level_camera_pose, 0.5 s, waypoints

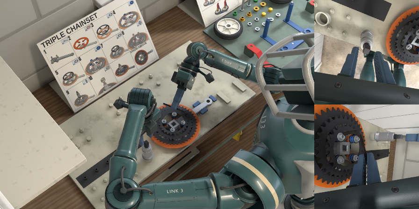R 13 1235 882, -39 54 -74, -20 -84 -51, 4. L -87 1192 727, 0 100 0, 68 0 73, 30. Base. Camera 1347, -3 81 58, 100 4 0
R503809470461554426480416449004 L478798432500600500568500573030 B500500500

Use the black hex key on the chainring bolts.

R501811469460550423477413456000 L478798432500600500569500573030
